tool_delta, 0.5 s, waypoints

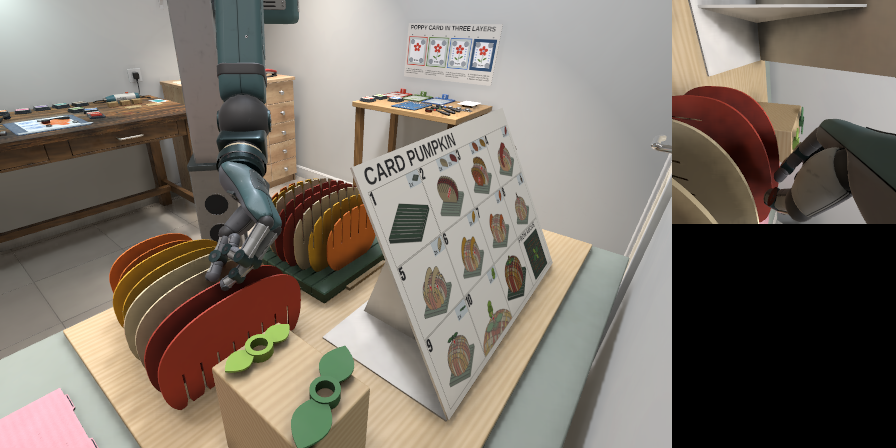R -133 270 369, -45 66 -60, 75 -8 -65, 3, tips 15 34 124, 16 60 125, 7 44 74. Base. Camera 1246, 1 47 88, 100 -1 0

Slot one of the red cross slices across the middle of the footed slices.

R508499506500500500497t500505500i500496500m500500500 B500500500
